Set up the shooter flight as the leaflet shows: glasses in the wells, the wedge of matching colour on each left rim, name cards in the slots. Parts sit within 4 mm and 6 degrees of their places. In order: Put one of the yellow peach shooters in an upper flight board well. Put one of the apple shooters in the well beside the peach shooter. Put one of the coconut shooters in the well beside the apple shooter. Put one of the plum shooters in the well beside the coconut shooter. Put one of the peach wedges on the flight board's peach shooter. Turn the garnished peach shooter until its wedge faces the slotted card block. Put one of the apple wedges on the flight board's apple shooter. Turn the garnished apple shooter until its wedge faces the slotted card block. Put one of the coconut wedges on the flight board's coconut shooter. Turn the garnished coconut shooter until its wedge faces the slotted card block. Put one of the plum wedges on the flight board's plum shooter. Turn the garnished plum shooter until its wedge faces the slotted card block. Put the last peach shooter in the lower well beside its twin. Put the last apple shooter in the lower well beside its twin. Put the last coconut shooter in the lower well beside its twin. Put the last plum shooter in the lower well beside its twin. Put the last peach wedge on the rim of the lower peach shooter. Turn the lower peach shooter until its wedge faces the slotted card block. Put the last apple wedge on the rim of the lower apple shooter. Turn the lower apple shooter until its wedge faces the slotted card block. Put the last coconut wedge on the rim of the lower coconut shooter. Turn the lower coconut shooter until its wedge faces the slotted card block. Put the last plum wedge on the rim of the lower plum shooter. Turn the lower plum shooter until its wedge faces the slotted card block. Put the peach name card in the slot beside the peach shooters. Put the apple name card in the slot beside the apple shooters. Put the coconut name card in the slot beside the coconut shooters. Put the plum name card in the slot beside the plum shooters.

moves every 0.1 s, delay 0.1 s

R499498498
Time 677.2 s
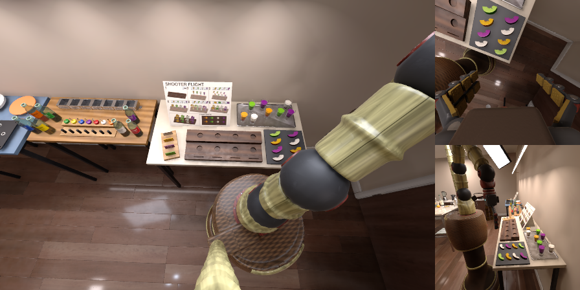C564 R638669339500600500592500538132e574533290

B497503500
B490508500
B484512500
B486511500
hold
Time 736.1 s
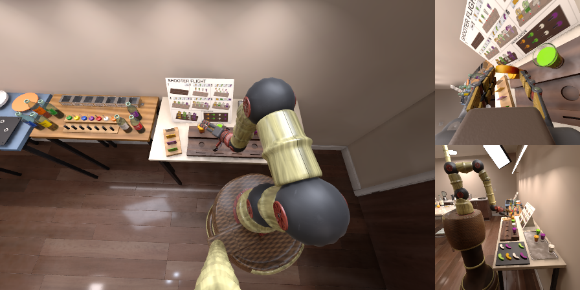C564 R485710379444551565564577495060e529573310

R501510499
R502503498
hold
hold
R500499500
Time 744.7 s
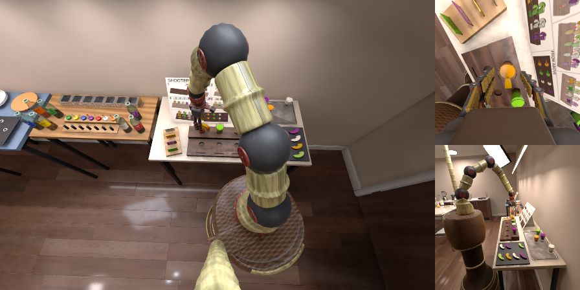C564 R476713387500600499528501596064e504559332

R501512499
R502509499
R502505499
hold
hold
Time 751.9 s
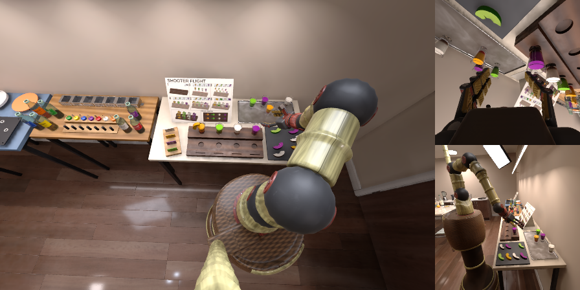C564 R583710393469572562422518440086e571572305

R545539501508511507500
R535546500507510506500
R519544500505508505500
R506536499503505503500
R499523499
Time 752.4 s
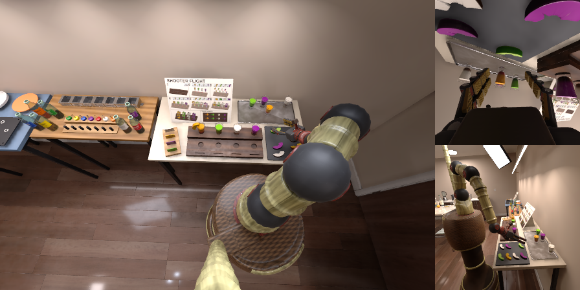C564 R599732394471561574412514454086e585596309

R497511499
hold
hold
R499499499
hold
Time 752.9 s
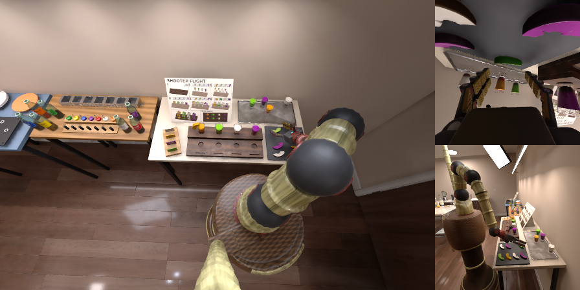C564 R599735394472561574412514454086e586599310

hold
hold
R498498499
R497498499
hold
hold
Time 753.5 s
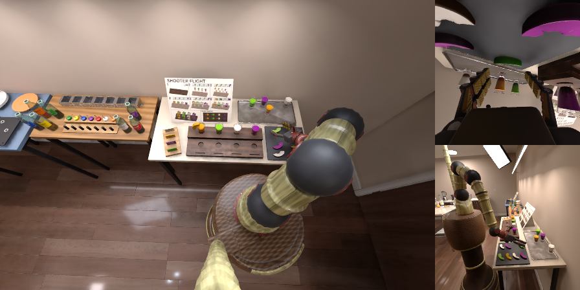C564 R599735394472561574412514454086e586599310

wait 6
R499499498
R499502498
R500503499500501499500
R500503499
R500502499
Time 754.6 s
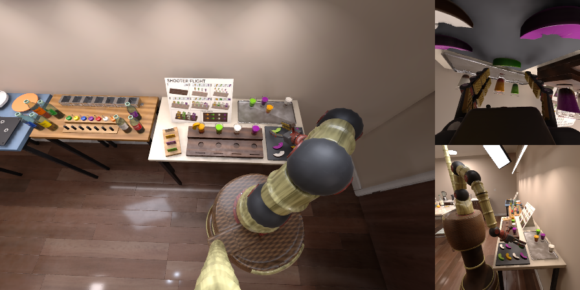C564 R598737394472561574412515455086e586600310

R500503499
R500502499
R499502499
R499503499
R499503499
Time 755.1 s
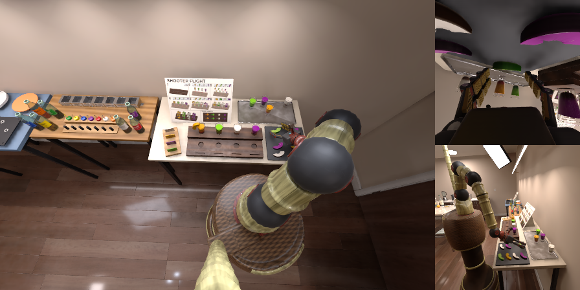C564 R598739394473561574412515455086e586602311

R500502498
Re509500507
Re508499507
R499498499
R499498499500500500482
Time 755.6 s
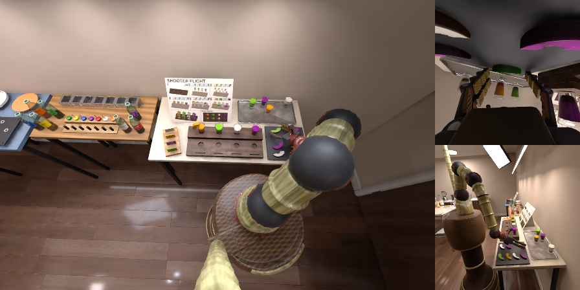C564 R599741394473561574412515455086e588602312

hold
hold
hold
hold
hold
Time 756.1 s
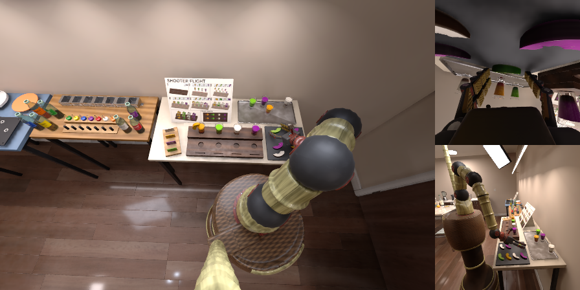C564 R599741394473561574412515455080e588602312

hold
hold
R499499499500500500497
hold
hold
hold
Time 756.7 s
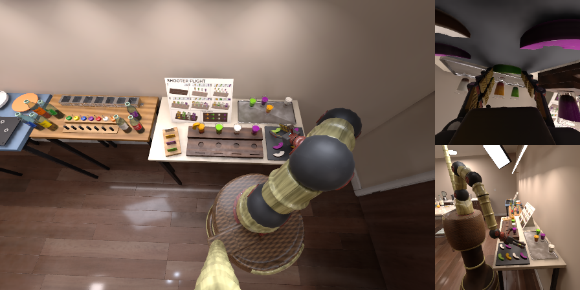C564 R599740394473561574412515455069e588602312

R499485499501498499500
R497469499503496496500
R492452498506491490500
R483445495509486486500
R474444495511483482500
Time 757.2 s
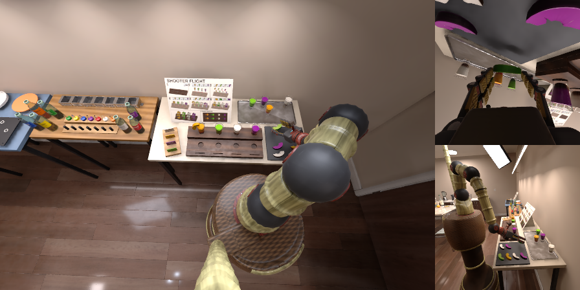C564 R595723393472559576421531447069e581589306

R463450493512481480500
R454458493513478478500
R448466491514477476500
R443474490515476475500
R440480489515475475500
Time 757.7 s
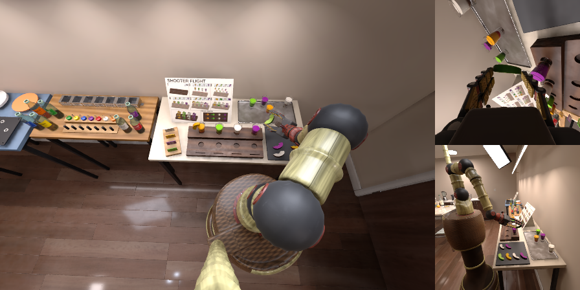C564 R571702389467554578468571437069e562576293

R439486489515475475500
R438491489515475476500
R437496489515476476500
R438500488514477477500
R438505488513478478500
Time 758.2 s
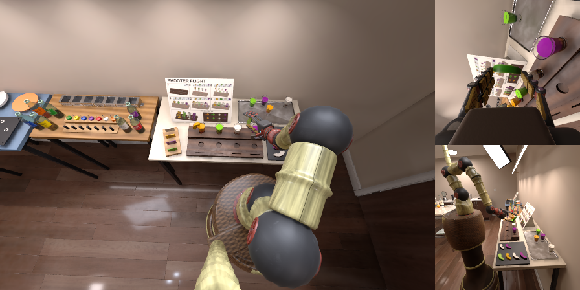C564 R537699384458551575530586459069e550570289

R439509488513479479500
R445517489511482482500
R455522491509486486500
R472525494506490492500
R489525496503495496500
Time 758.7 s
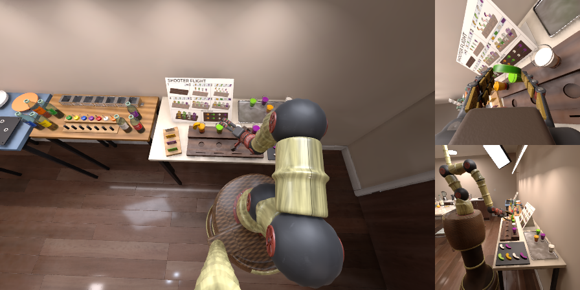C564 R512709380453551572563576487069e542574298

R498518498501498499500
R501510498
R501503499
hold
hold
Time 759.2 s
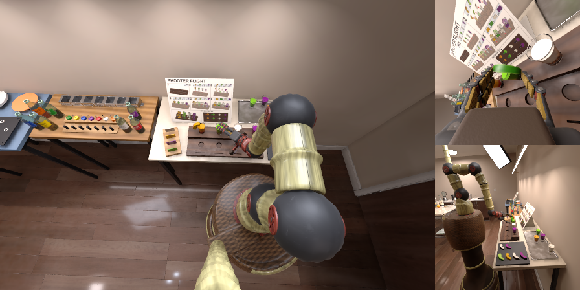C564 R511715379452551571564576489069e542579304

hold
hold
hold
R502499500
hold
hold
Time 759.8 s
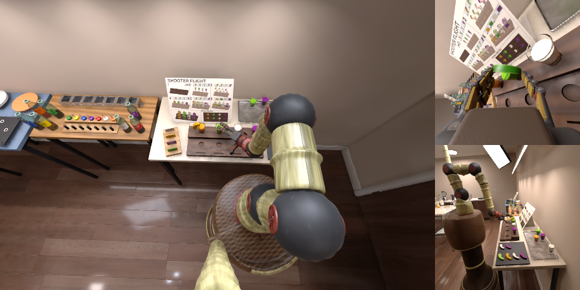C564 R511715379452551571564576489069e543579304

hold
Re500500504
hold
hold
hold
hold
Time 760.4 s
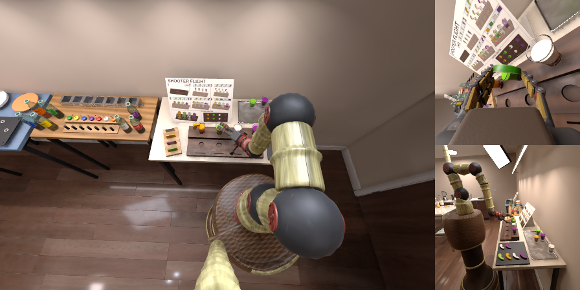C564 R511716379452551571564576489069e543579305

R500499498
R499501497500500499500
R499503497
R500503498
R500502500
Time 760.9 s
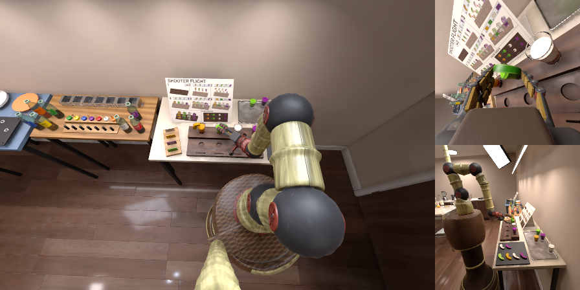C564 R511718379452552571565575489069e542580306

R500501500
R499501499
R499501499
R499500500
R499500500
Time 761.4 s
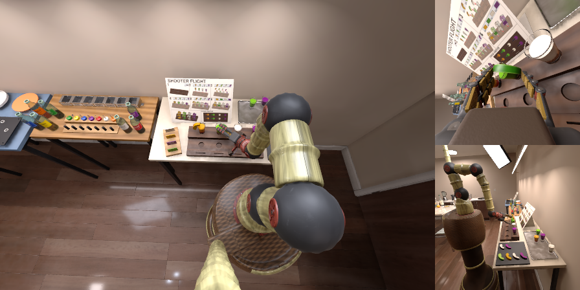C564 R510719379452552571565575488069e542581307

R499501500
R499501499
R499501499
R500502499
R501502499
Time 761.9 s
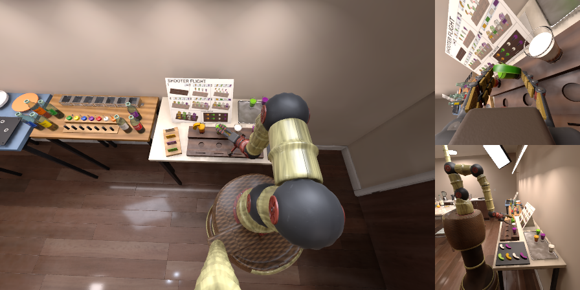C564 R510721379452552571565575489069e542583308

R501501499
R500498499
hold
hold
hold
hold
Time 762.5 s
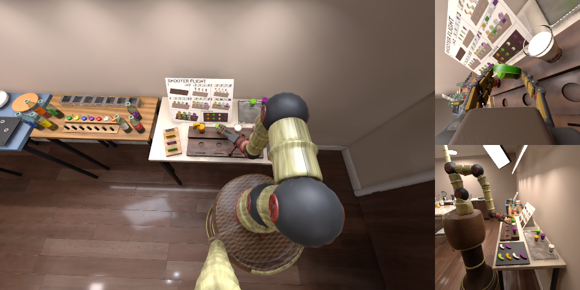C564 R510721379452552571565575489069e542583308

hold
R500499499501500502500e502504508
R500499499502500504500e504508513
R501500500502500504500e505509513
R501499500502500503512
R500499499501500502500
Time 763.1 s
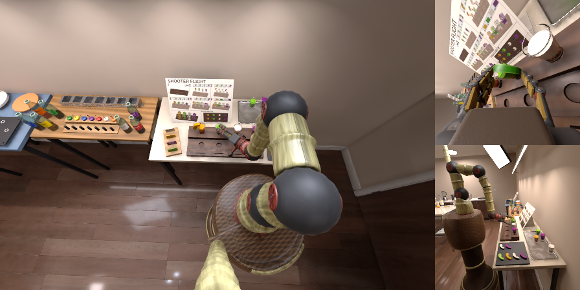C564 R510721379450547572561579491069e543586312

hold
hold
hold
hold
hold
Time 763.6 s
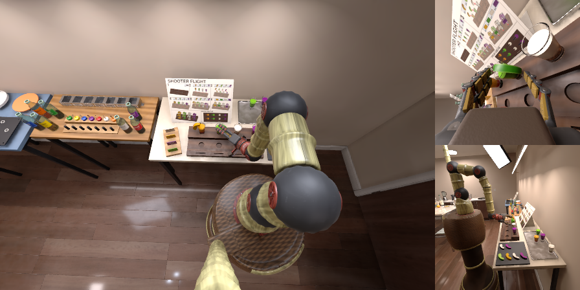C564 R510721379449547573560579491081e543586313

hold
R505493493500499500500
R509488487500497498500
R507484489499489492500
R502481494498481485500
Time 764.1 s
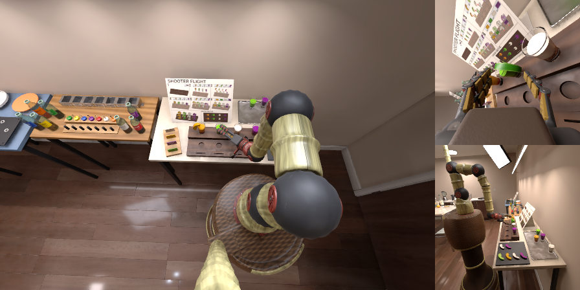C564 R512717375447550568565576495081e546580310

R500479499497474479500
R499479500497469475500
R498480503497467474500
R496482505496467474483
R495486508496469474500
